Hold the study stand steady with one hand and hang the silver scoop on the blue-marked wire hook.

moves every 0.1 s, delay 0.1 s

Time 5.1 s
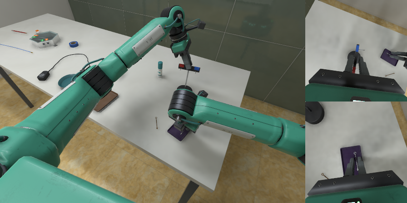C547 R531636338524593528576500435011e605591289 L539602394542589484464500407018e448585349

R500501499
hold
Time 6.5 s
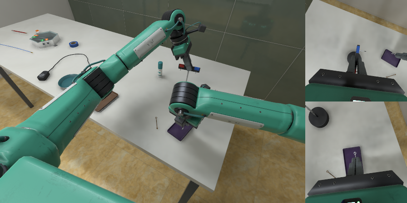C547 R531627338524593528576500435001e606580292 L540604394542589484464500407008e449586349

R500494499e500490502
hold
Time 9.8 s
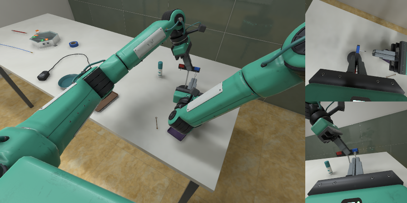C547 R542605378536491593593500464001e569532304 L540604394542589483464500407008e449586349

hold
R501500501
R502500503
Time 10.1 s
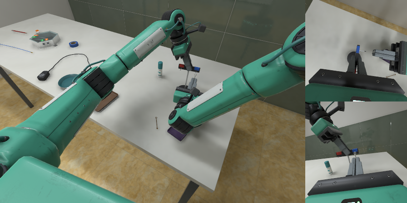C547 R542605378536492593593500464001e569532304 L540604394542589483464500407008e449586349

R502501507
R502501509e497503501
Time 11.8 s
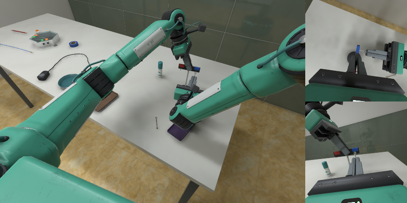C547 R543607384536492593593500464001e568534305 L540604394542589483464500407008e449586349

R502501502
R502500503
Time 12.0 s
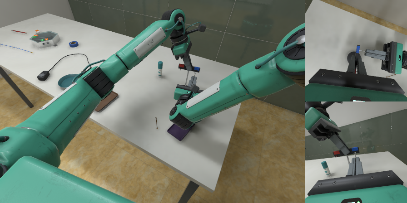C547 R543608385536492593593500464001e568535305 L540604394542589483464500407008e449586349

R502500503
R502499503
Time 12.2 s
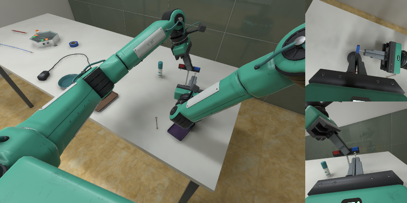C547 R544608386536492593593500464000e567535305 L540604394542589483464500407008e449586349

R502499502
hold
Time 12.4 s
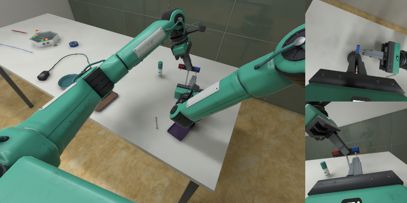C547 R544608386536492593593500464000e568535305 L540604394542589483464500407008e449586349

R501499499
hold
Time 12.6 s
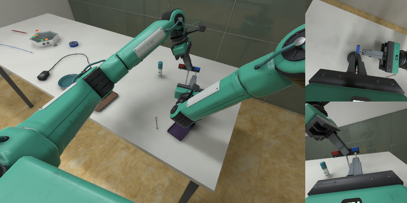C547 R544608387536492593593500464000e568535305 L540604394542589483464500407008e449586349

R500499499500500500520
hold
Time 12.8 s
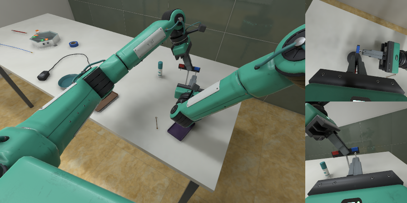C547 R544608387536492593593500464000e568535305 L540604394542589483464500407008e449586349

hold
hold
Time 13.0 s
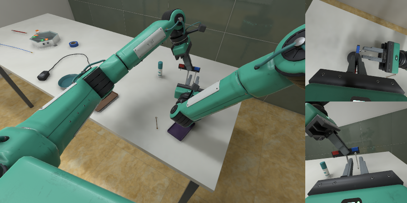C547 R544608387536492593593500464020e568535305 L540604394542589483464500407008e449586349

R500498497500500500505
R499498493
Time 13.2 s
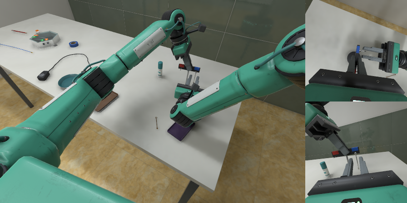C547 R544608387536492593593500464025e568535305 L540604394542589483464500407008e449586349

R496498485500500500513
R492496475
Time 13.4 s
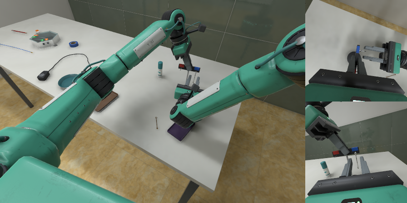C547 R544608385536492593593500464035e568535305 L540604394542589483464500407008e449586349

R488493467501500500516 L500499498500500500528
R486490461
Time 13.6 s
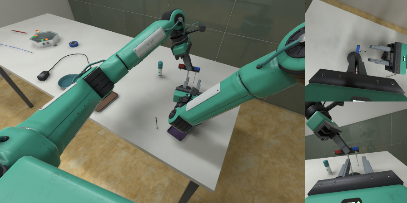C547 R541607379536492593593500464048e568534305 L540604394542589483464500407011e449586349

R486489462500500500506
R490490472
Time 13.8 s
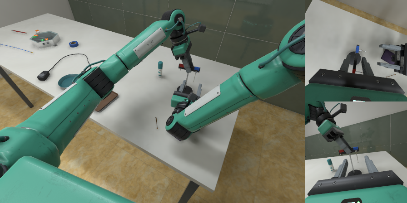C547 R538605371536492593593500464060e567532304 L540604394542589483464500407036e449586349

R495494483 L500497499500500500503
R498497492 L498494500
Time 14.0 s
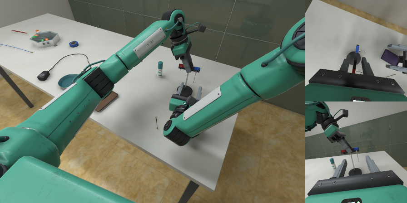C547 R536604366536492593593500464060e567530304 L540604394542589483464500407039e449586349

L495487501500500500509
L490477503
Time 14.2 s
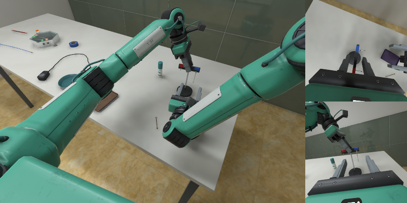C547 R536603364536492593593500464060e567530304 L539602394542589483464499407047e449586349

L486469504501500500509
L484465504
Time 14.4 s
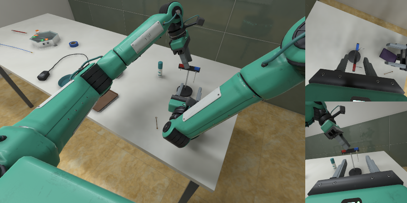C547 R536603364536492593593500464060e567530304 L537597395542589483464500407056e448583350

L485466504500500500503
L489474503
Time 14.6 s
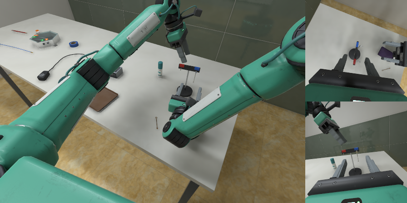C547 R536603365536492593593500464060e567530304 L534591396542589484464500407057e446579351

L494485501
L498493500
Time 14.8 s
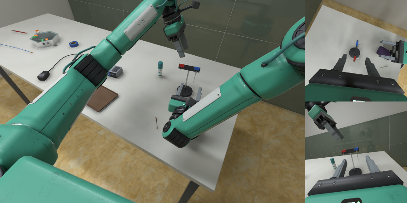C547 R536603365536492593593500464060e567530304 L531585398542589484464500407060e445576351

hold
hold
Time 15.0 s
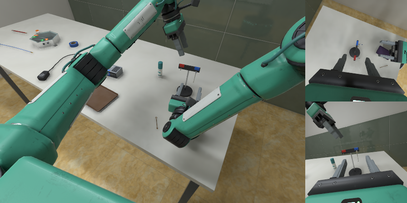C547 R536603365536492593593500464060e567530304 L531584398542589483464500407060e445575352

hold
hold
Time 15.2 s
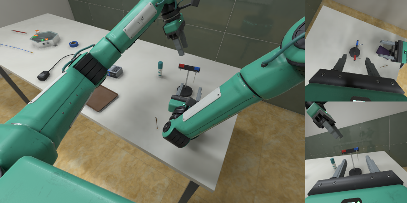C547 R536603365536492593593500464060e567530304 L531584398542589483464500407060e445575352

hold
L501499498
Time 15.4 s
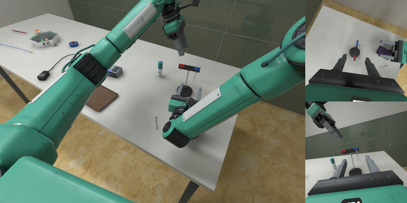C547 R536603365536492593593500464060e567530304 L531584398542589483464500407060e445575352

hold
hold
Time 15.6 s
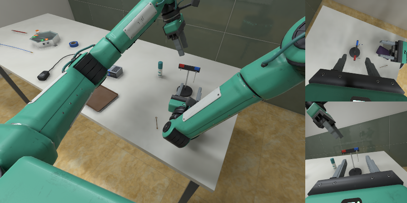C547 R536603365536492593593500464060e567530304 L531584398542589483464500407060e445575352

done
